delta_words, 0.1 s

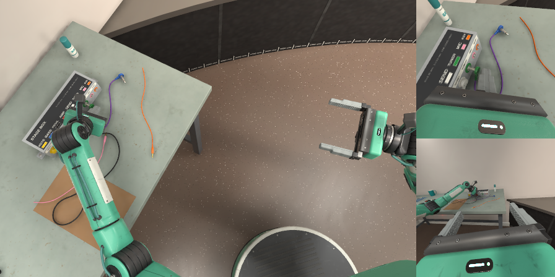R 290 712 266, -95 7 30, 29 -5 95, 110. L -382 922 397, -1 72 70, 93 27 -26, 0. Camera 959, -1 95 31, 100 1 0

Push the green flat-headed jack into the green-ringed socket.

R tipaway 0
